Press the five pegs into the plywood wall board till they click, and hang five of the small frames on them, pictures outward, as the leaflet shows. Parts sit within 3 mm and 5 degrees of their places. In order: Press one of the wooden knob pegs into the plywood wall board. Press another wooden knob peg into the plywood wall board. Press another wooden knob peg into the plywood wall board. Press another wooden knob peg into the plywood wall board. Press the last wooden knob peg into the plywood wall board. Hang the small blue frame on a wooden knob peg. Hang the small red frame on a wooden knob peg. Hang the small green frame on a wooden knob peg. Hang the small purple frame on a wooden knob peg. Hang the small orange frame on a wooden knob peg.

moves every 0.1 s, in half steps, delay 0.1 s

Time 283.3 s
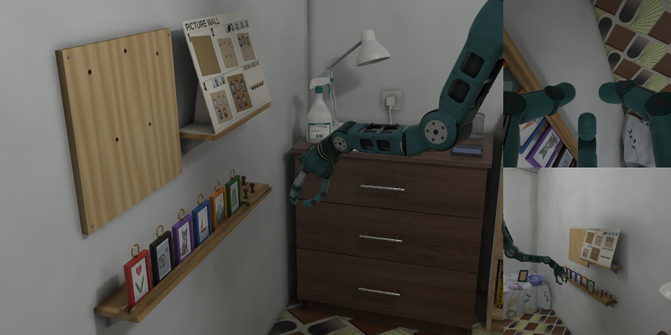C518 R527644627458590508528522407026t500478653i519511652m482511652e601580562

R493506510 B554498468
B561498465
B565498462
B563498463
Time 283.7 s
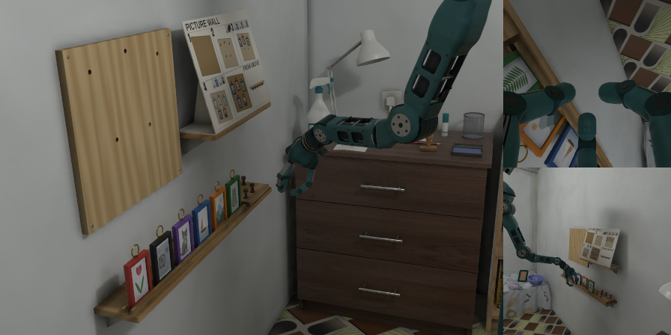C518 R516645658460591513518521404026t500478653i519511652m482511652e586580581

R503498497 B558498464
B549498470
B537499479
B522499488
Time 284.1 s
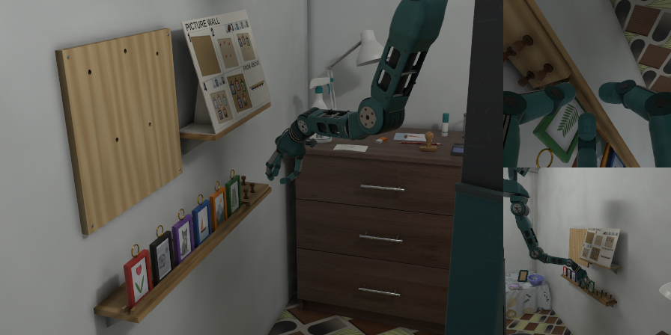C518 R512645679461591515510521403026t500478653i519511652m482511652e574580598

R502496494
hold
hold
hold
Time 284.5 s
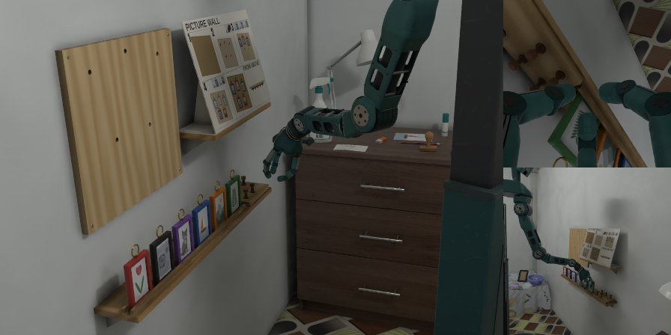C518 R512644678460590516510521403026t500478653i519511652m482511652e573580600

hold
hold
hold
hold
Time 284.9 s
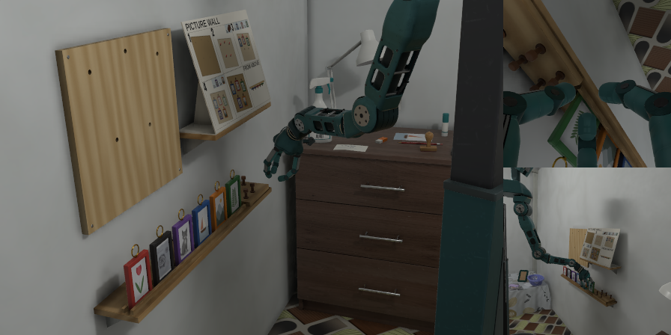C518 R512645679461591516510521403026t500478653i519511652m482511652e573580600

hold
hold
hold
hold
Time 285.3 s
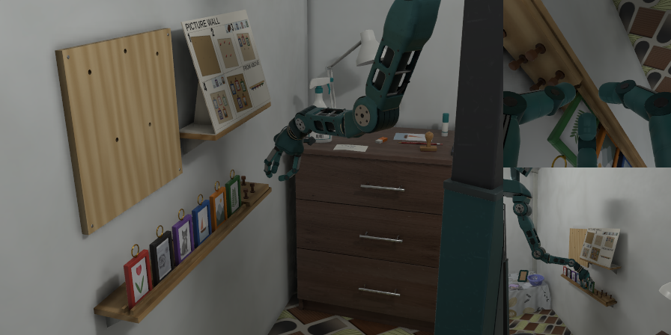C518 R512645679461590516510521403026t500478653i519511652m482511652e573580600

Re501510498
R500498500
Re502518496
Re502518496
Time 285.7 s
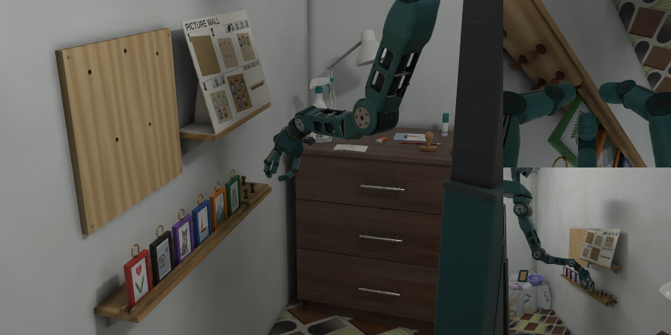C518 R512644679460590516510522403026t500478653i519511652m482511652e573582599

Re504524495
Re502524496
Re502526496
Re502528496
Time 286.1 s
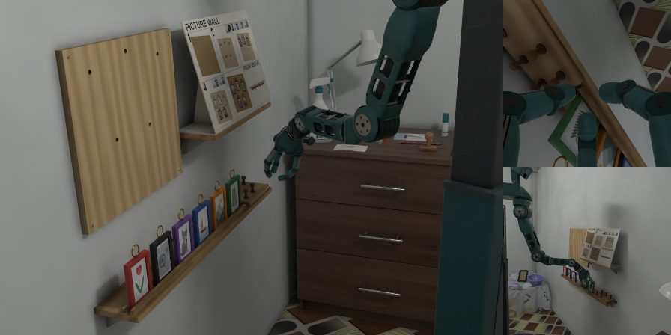C518 R512644679461590516510521403026t500478653i519511652m482511652e574587599

Re502530496
Re501532498
R500498500e501534498
Re500536500
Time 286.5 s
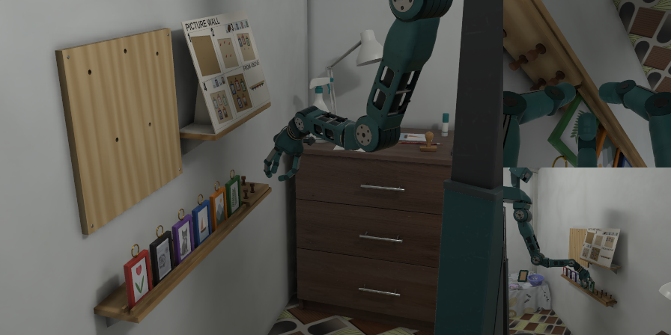C518 R512644679461590516510521403026t500478653i519511652m482511652e574593598

Re500538500
Re499538502
Re498540504
Re496540505
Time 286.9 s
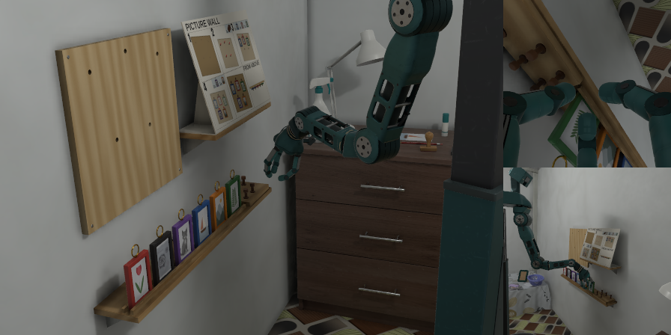C518 R512644679460590516510522403026t500478653i519511652m482511652e574601598

Re496542505
Re495540507
Re495540507
Re494540508
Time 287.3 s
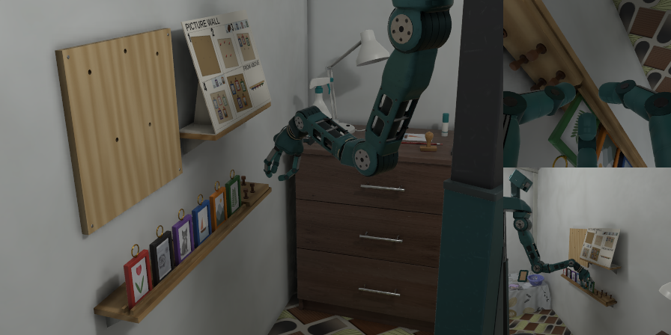C518 R512644679461590516510522403026t500478653i519511652m482511652e573610599

Re493540510
Re493540512
Re493540512
Re490538513
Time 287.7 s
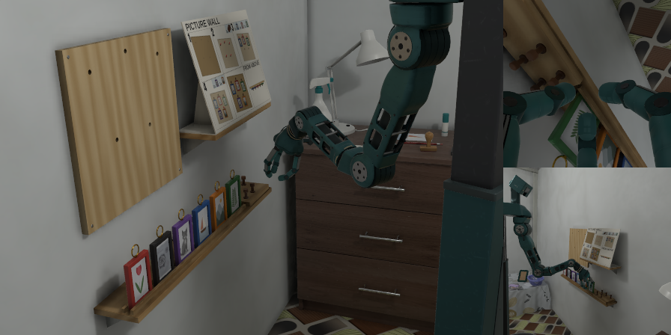C518 R512644679460590516510522403026t500478653i519511652m482511652e572618601

Re490536513
Re489536515
Re489536515
Re489536517
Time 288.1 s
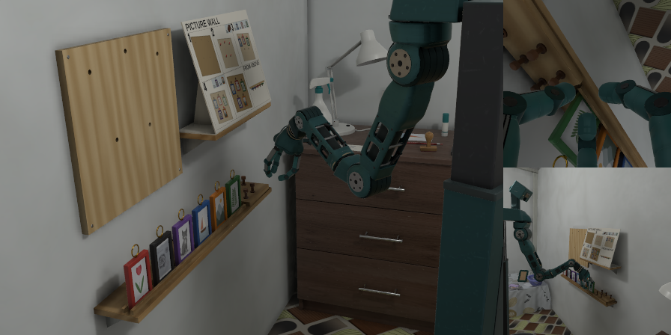C518 R512644679461590516510522403026t500478653i519511652m482511652e570626604

Re489534517
Re488534519
Re488532519
Re488532519
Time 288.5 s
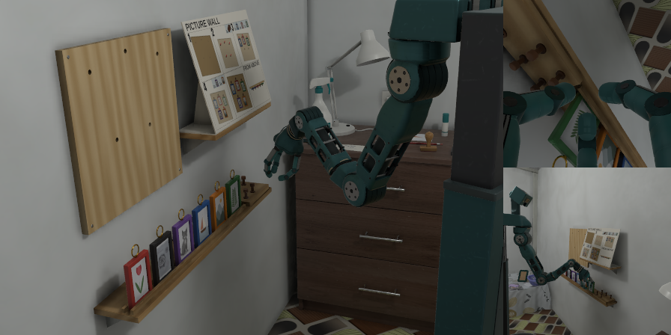C518 R512644679460590516509522403026t500478653i519511652m482511652e568633607

Re487530521
Re487530521
Re485528520
Re485526520
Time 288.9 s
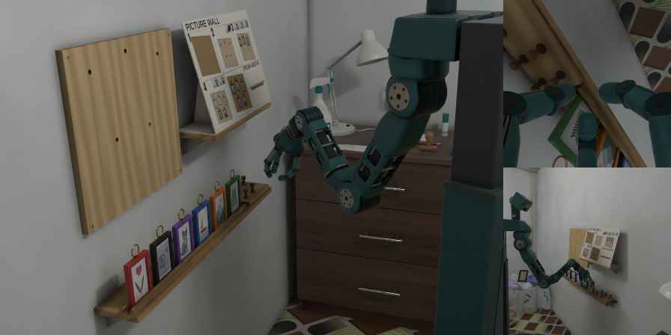C518 R512644679460590516509522403026t500478653i519511652m482511652e565639611

Re485526520
Re484526522
Re484526522
Re484524523
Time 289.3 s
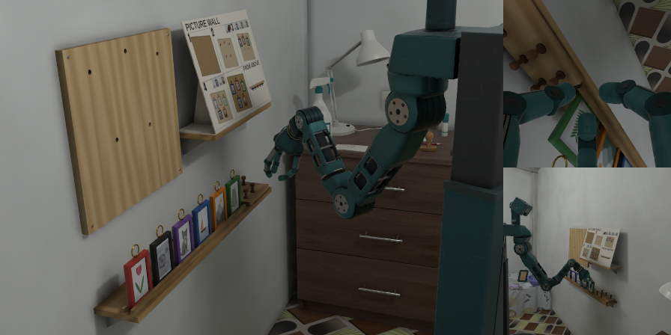C518 R512644679460590516509521403026t500478653i519511652m482511652e562644615

Re484524523
Re484520522
Re488516519
Re489514515
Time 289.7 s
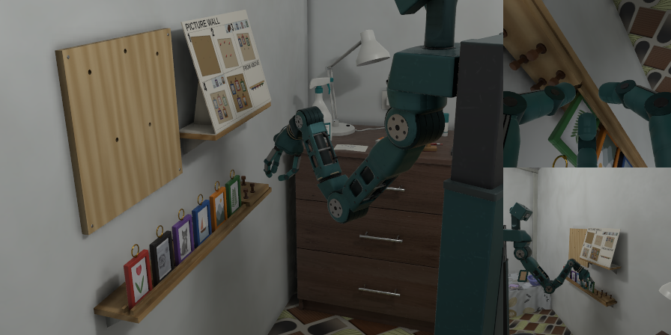C518 R512644679460590516509521403026t500478653i519511652m482511652e559648620

R500502500e490512513
Re493510512
Re493508510
Re494508508
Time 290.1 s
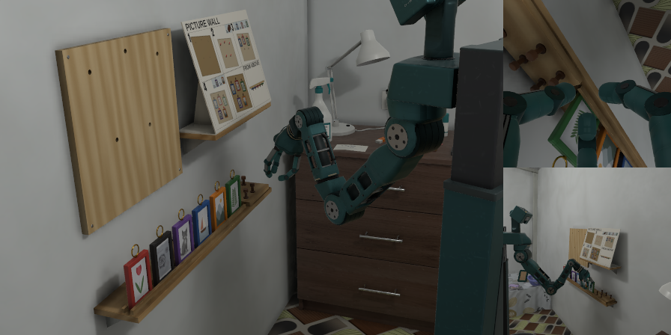C518 R512644679461590516509521403026t500478653i519511652m482511652e558651622

Re494508508
hold
Re496504505
hold
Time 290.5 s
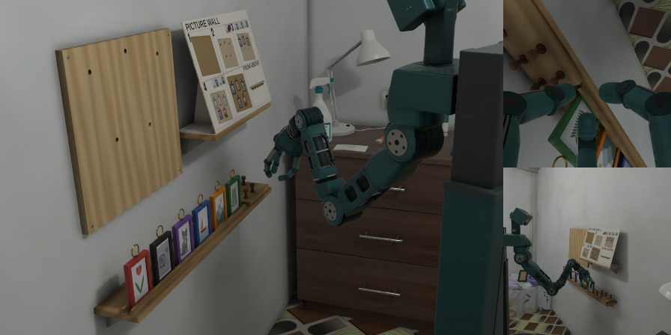C518 R512644679460590516509521403026t500478653i519511652m482511652e557652623

hold
hold
hold
R481506509494496498500
R460512522489494495500
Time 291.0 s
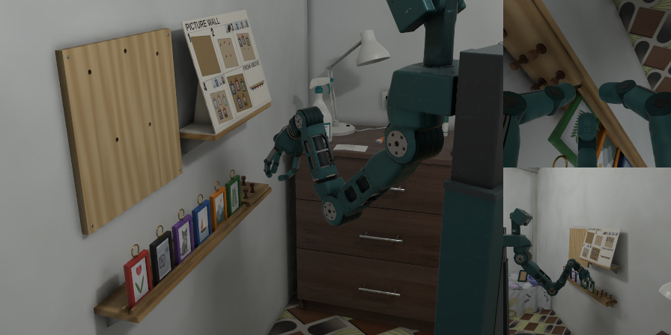C518 R512644679461591516510521403026t500478653i519511652m482511652e556651624

R437518536481492494500
R425524544477490492500
R418526539475490492500
R421528527479490493500
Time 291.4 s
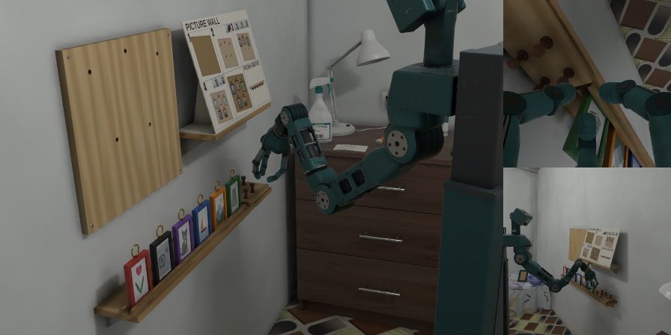C518 R499649686465594500517506402026t500478653i519511652m482511652e549640631

R444532513486494496500
R476534505
R494524500
R500510500
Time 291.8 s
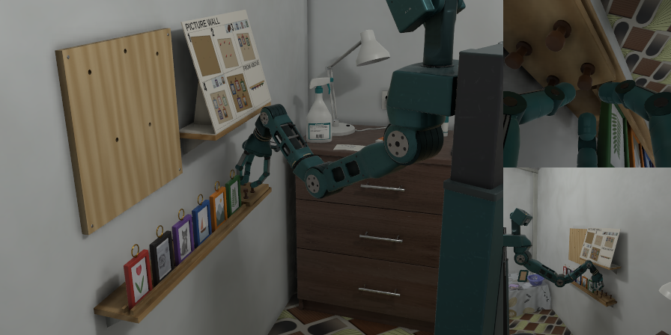C518 R490655688468594490520497402026t500478653i519511652m482511652e546636632

R500502500
hold
R500502500
R499510502
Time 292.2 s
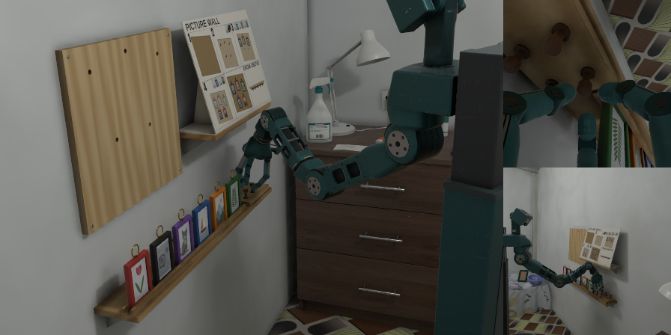C518 R490656688467594491520498402026t500478653i519511652m482511652e546636632

R497520501
R497526501
R497526503
R497524501
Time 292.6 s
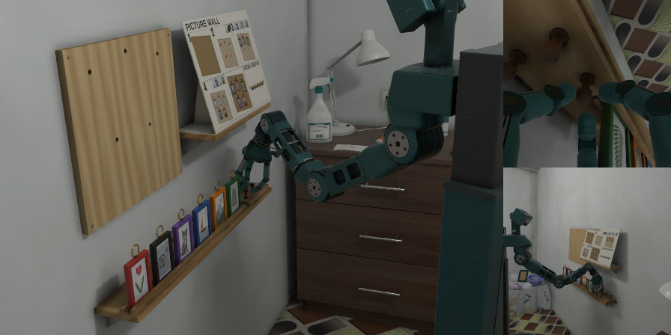C518 R489660688467594491520498402026t500478653i519511652m482511652e547638631

R497522501
hold
hold
R500500500
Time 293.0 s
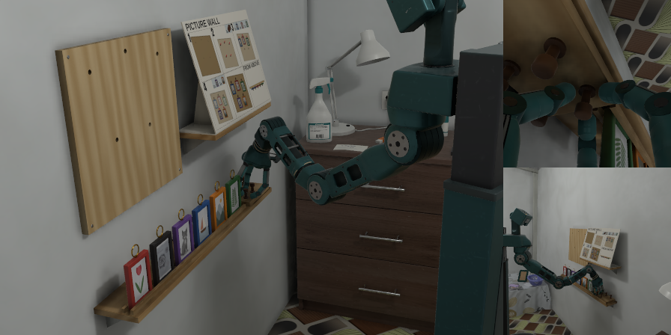C518 R489663689468594491520498402026t500478653i519511652m482511652e547639630

hold
Rt500503500i498499500m502499500
Rt500505500i496498500m503498500
Rt500505500i496497500
Rt500505500i495497500m504498500
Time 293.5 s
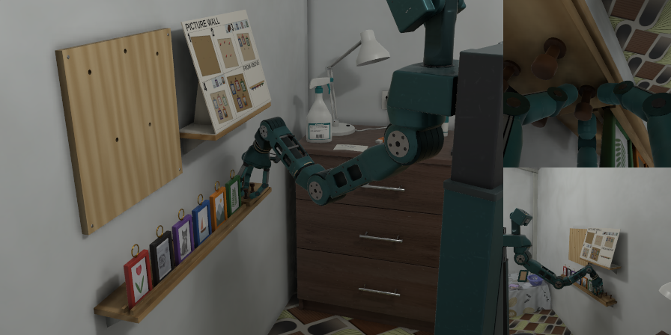C518 R489663689467594491520498402020t500483653i516509653m484509652e547639630

Rt500505500i495497500m504498500
Rt500505500i495497500
Rt500505500i495497500m504498500
Rt500505500i495497500m504498500
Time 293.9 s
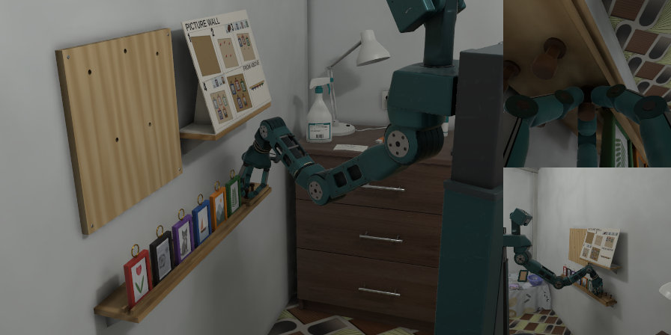C518 R489663689467594491520498402010t500488653i511506653m487507652e547639630

Rt500501499i498499499m501500500
Rt500506497i492495495m506496496
Rt500511494i486492491m513493492
Rt500514493i482490488m516491490
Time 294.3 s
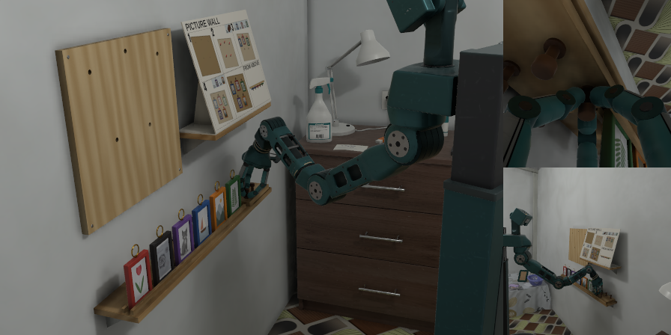C518 R489663689468594491520498402007t500489653i511506653m489506652e547639630

R497496501t500513493m514492491
R497480501m513493492
R500460500501500503500
R517438496504502510500
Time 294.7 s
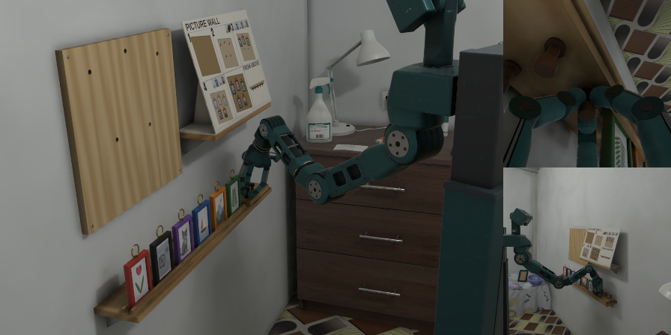C518 R489660689468594491520498402004t500490652i509505652m491505650e547638631

R535428489506502518500m510494494
R545422465508504523500
R538420440511506524500
R520426417513506525500
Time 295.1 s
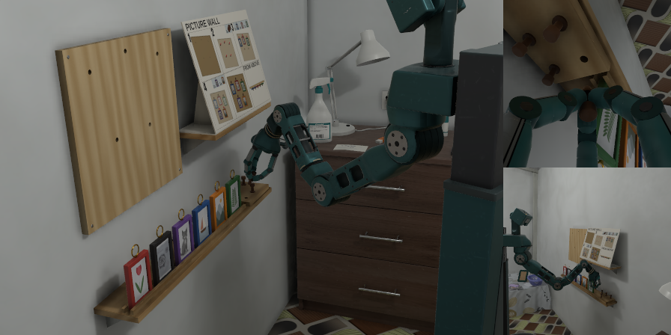C518 R496644682454589499517507402004t500490652i509505652m491505650e551643630

R502434403512506523500
R488442395511504520500
R482448395510504517500i484489489m510495494
R475452394510502517500i484489489
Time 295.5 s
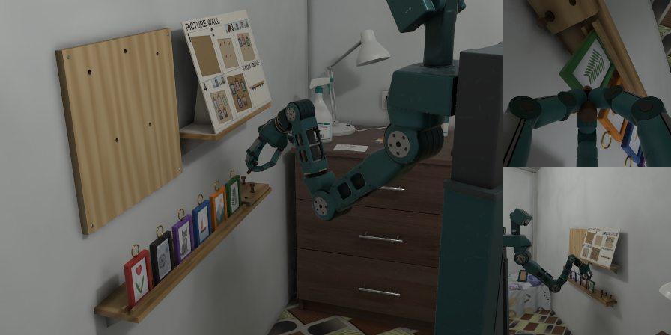C518 R495631663441580509511519402004t500490652i509505652m491505650e548649621

R471452394512502518500i484489489
R467452393512502518500i484489489
R466450395510502517500i484489489
R466450396510502517500i484489489
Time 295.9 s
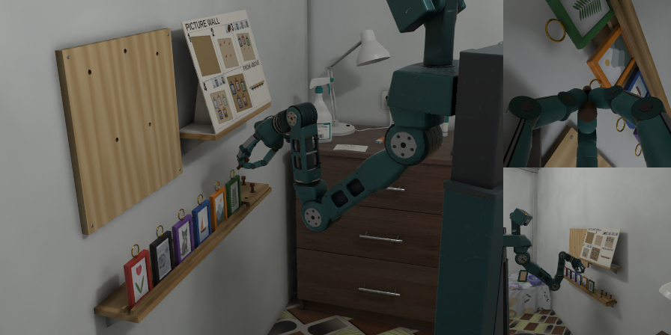C518 R488621642431571516506528404004t500490652i509505652m491505650e539650609

R465448398509502519500t501512493i484488489m510495495
R463448402507500520500t501511494i486489490m508496496
R460444405505500519500t501508496i489491493m505498498
R456442408505500519500t501508496i489491493
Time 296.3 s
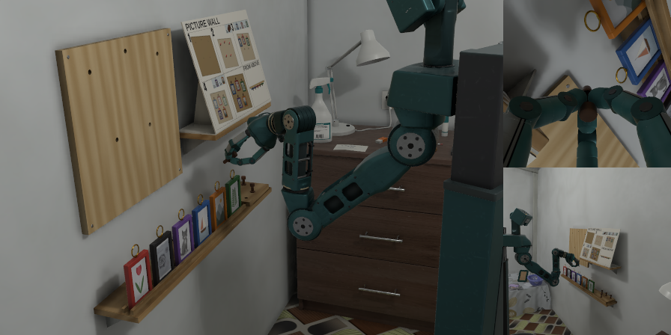C518 R481610621423560521501534406004t500490652i509505652m491505651e529647592

R456438410507500520500i489491492
R454436413507500518500t501508495i489490492m505498497
R453434417508502517500t501508495i489490492m505498497
R452432419508502517500t501509495i489490492
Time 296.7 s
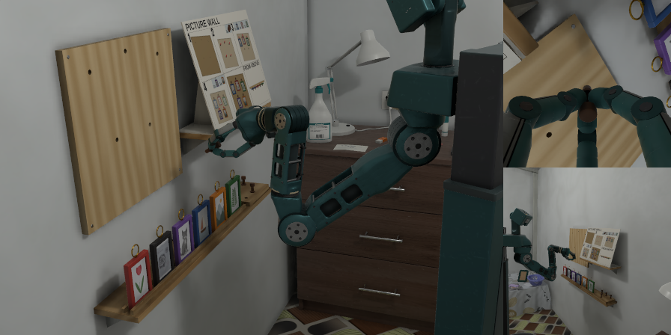C518 R471596604416548524495538408004t500490652i509505652m491505651e521641574

R452430419509502519500t501509496i489490492
R451428421510500517500t501509496i488490492m506497498
R451428421510500517500t501509495i488490491m506497497
R450428423508502517500t501510495i488489491m506497497
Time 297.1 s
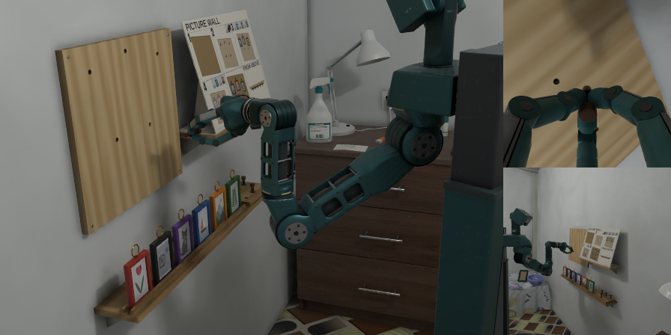C518 R461581587411536528490543410004t500490652i509505652m491505651e518634558

R450428423507502518500t501511494i486488490m508496496
R449426424507502518500t501511494i486488490
R449426424509502519500t501512494i485488489m509495495
R447428425509502519500t501512493i485487488
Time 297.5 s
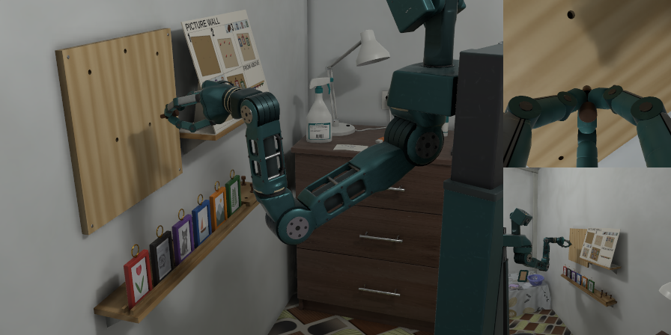C518 R451566572408524531483547413004t500490652i509505652m491505651e517624545

R447430425507502518500t501512493i485487488
R445428425507502518500t501512493i485487488
R444428426507502518500t501512494i485487489
R445430431508500517500t501512494i485487489
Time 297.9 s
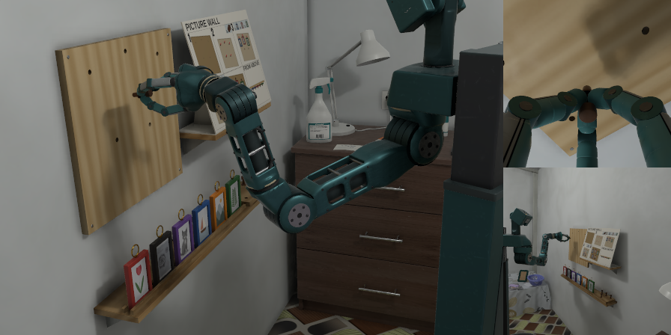C518 R439551556407510534475549416003t500491651i509505652m491505651e517612536

R443436439508500517500t501512494i485487489
R443456465506500511500t501512493i485487488
R447480491t501512493i485487488
R466494508501498503500t501512493i485487488
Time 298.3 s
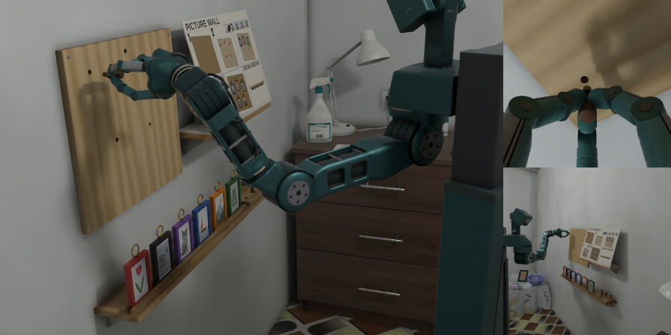C518 R428541548406502535471550419003t500491652i509505652m491505651e515599534

Rt501512493i485487488
Rt501512493i485487489m509496495
Rt501512493i486487489
R500500500t501512493i486487489
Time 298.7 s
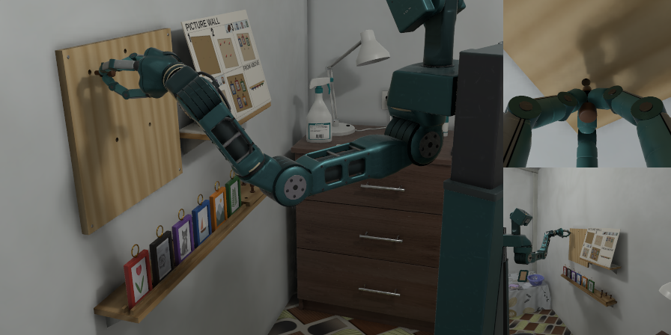C518 R427541549406501534471550418003t500491651i509505652m491505651e515599535

R492500503t501512494i486487489
R486498507t501512494i486487489m508496496
R485498509t501512494i486487489
R486500507t501513493i485486488
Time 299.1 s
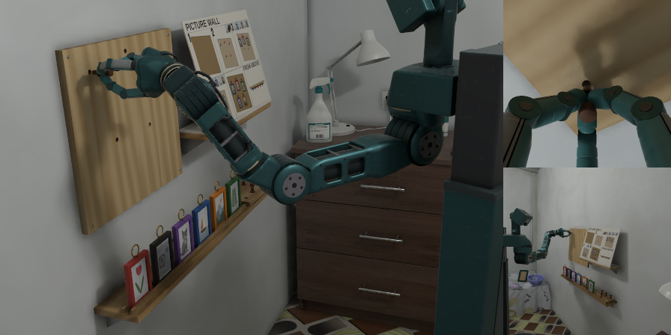C518 R424541550406501534471550418004t500490652i509505652m491505651e514597536

R485500505t501513493i485486488
R485500505t501513493i485486489
R491498505t501512493i486487489
Rt501512494i486486489m508496496
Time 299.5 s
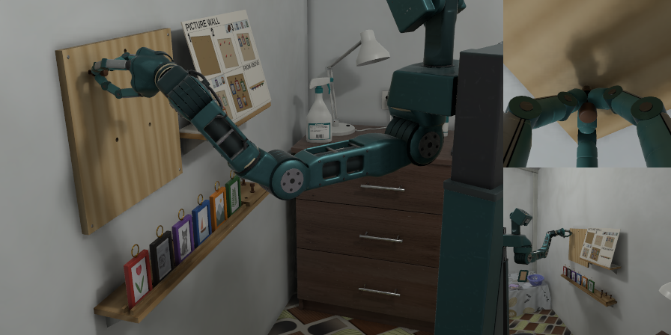C518 R422541551406501534471550418004t500490652i509505652m491505651e513596537

Rt501512493i486486489m508496496
Rt501512493i486486489m508496496
Rt501512493i486486489m508496496
R494500504t501512493i486486489m508496496
R490502504t501512493i486486489m508496496
R483502508t501512494i486486489m508496496
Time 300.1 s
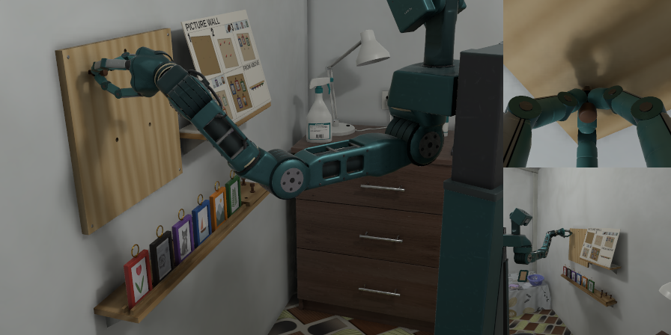C518 R422541551406501534471550418004t500491651i509505652m491505651e513595537

R478502510t501512493i486486489m508496496
R476500511t501512494i486486489m507496496
R471500512t501512493i486486489
Rt501512493i486486489
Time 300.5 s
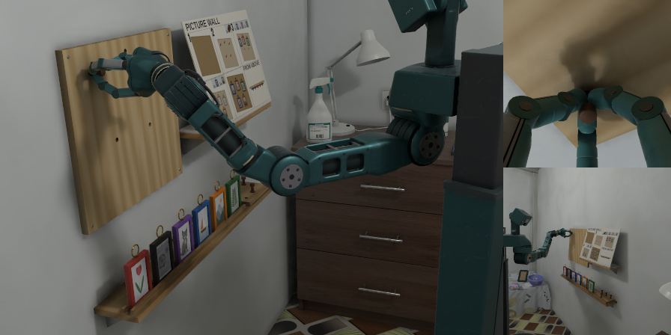C518 R420541552406501534471550418003t500491651i509505651m491505651e512593539

Rt500511494i485491491m512493492
R490502504
R497502501
R503502499
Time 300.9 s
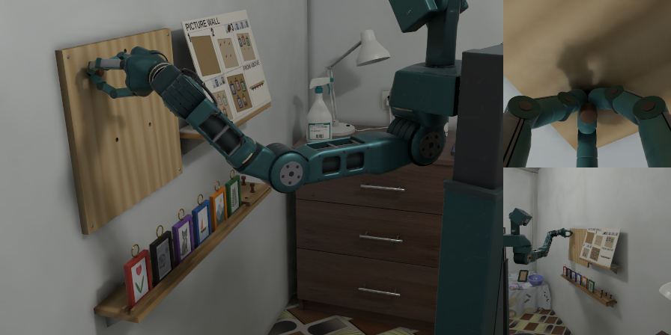C518 R419541552406501534471550418003t500491651i509505651m491505650e512593539

R508502497
R508500497
Rt500510495i486492492m510494494
Rt500512494i484491490m512493493
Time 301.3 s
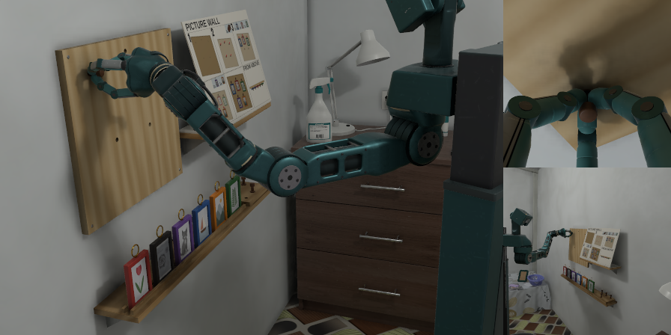C518 R420541552406501534471550418004t500490652i509505652m491505651e513594538

hold
Rt500509496i488493493m509495495
Rt500503498i496498498m503498498
Rt500499500i501500500m499500500
Rt500499500i501501500m499501500
R505500498t500498500i501501500m498501500
Rt500498499i502501499m498501499
Rt500494499i505503499m495503499
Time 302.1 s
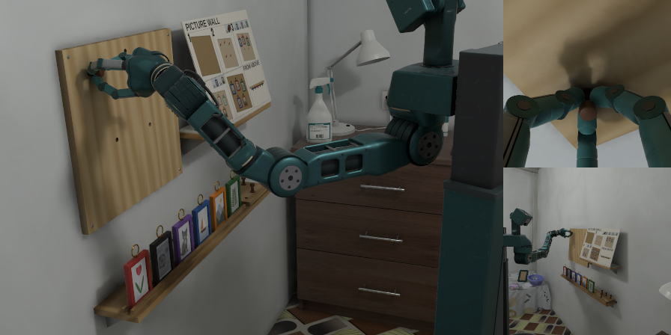C518 R420541551406501534471550418009t500487652i511506653m489507651e513595538

Rt500492500i507504500m492505501
Rm492505502
Rm496502502
R504500500
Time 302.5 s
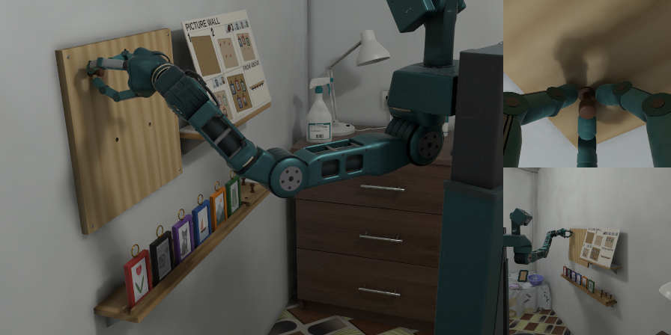C518 R421541551406501534471550418025t500480652i517510652m481511652e513595538

R523500492
R545502486
R563520500499500493500
R572542526497500486500
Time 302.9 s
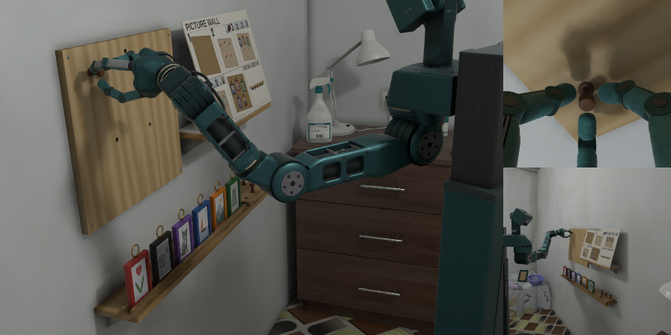C518 R426542550406501534471550418026t500479652i518510652m481511653e515601535

R572560550496500483500
R567568563495500481500
R564572570496498479500
R561572571497498477500
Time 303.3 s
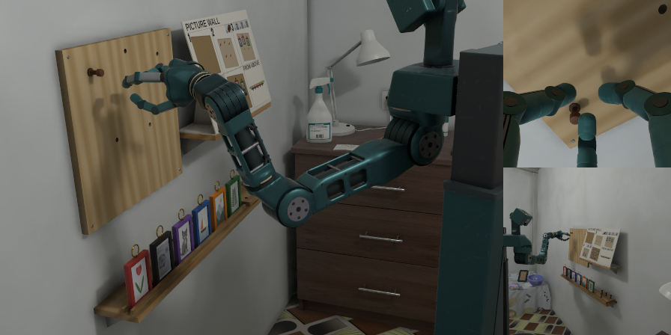C518 R442556561407516532480551417026t500479652i518511652m481511653e516616539

R560574573497498477500
R558572572495498476500
R556572574495498476500
R555572575494498478500
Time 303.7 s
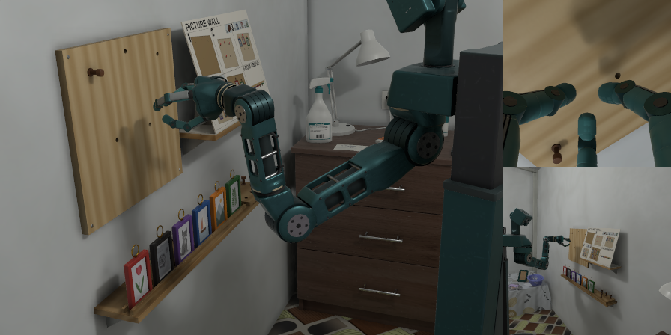C518 R453570574409529530488551415026t500479652i518511652m481511653e517627549

R555574575496498479500
R555574575496498479500
R554572577495500476500
R552572576495500476500
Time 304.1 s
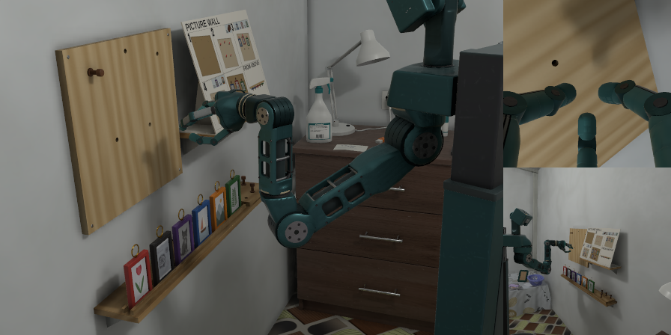C518 R464585590414543527497550413026t500479652i518511652m481511653e519636562

R552570578495498476500
R550570582496498479500
R548566586497500477500
R546564587497500477500
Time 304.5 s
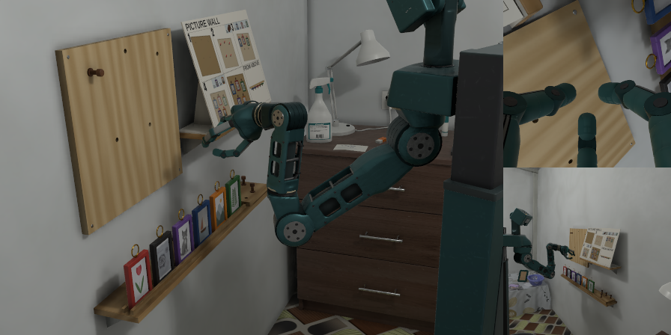C518 R475600606422557525506547412026t500479652i518511652m481511653e522642578

R542560590497498477500
R540560595499498478500
R539558597499498476500
R537556598497500477500
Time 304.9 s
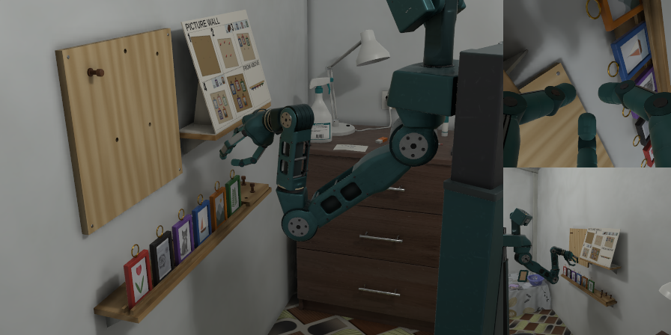C518 R484613625432569524514544411026t500479652i518511652m481511653e530647597

R536554600494500478500
R535552602494498478500
R533552601494498478500
R531552602494498478500
